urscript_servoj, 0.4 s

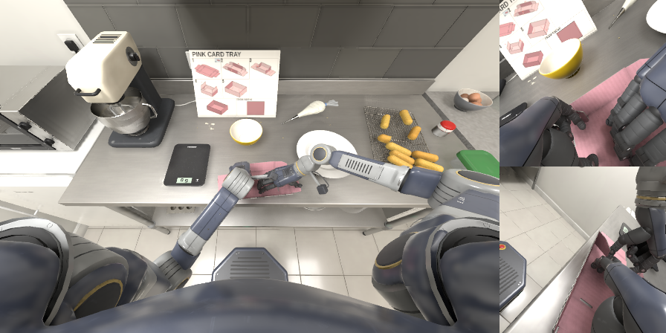R joints 53 68 -114 89 107 -49 -76, 388 -124 -4, 1 2 -100, -14 99 2, 96, tips 15 -37 105, 21 129 107, 4 131 108, -12 131 104, -31 125 83. L joints -20 6 -20 103 -21 -79 47, 419 11 23, 1 -8 -100, -99 -11 0, 25, tips 16 -19 124, 16 -75 125, 6 -44 70, -10 -40 62, -21 -40 56. Torso joints 694. Base. Head 0 58. Camera 98 -2 641, 53 0 -85, 0 -100 0
servoj([0.9330, 1.1938, -1.9979, 1.5494, 1.8756, -0.8585, -1.3262]) # right
rq_move(0) # right
set_thumb([0.015, -0.037, 0.105]) # right
set_index([0.021, 0.129, 0.107]) # right
set_middle([0.004, 0.131, 0.108]) # right
set_ring([-0.012, 0.131, 0.104]) # right
set_little([-0.031, 0.125, 0.083]) # right
servoj([-0.3501, 0.0969, -0.3467, 1.8015, -0.3750, -1.3826, 0.8164]) # left
rq_move(189) # left
set_thumb([0.016, -0.019, 0.124]) # left
set_index([0.016, -0.075, 0.125]) # left
set_middle([0.006, -0.044, 0.070]) # left
set_ring([-0.010, -0.040, 0.062]) # left
set_little([-0.021, -0.040, 0.056]) # left
set_torso([0.694])
set_base([0.000, 0.000, 0.0000])
set_head([0.0003, 1.0125])

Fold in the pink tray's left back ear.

servoj([0.8952, 1.2034, -2.0227, 1.5301, 1.8369, -0.8393, -1.2731]) # right
set_thumb([0.014, -0.031, 0.110]) # right
set_middle([0.001, 0.114, 0.116]) # right
set_ring([-0.012, 0.130, 0.104]) # right
servoj([-0.3307, 0.0801, -0.3313, 1.9726, -0.3557, -1.5150, 0.7290]) # left
rq_move(119) # left
set_thumb([0.015, -0.001, 0.125]) # left
set_index([0.015, -0.092, 0.126]) # left
set_middle([0.006, -0.044, 0.075]) # left
set_ring([-0.010, -0.040, 0.066]) # left
set_little([-0.021, -0.039, 0.059]) # left
set_torso([0.693])
set_base([0.000, 0.000, 0.0001])
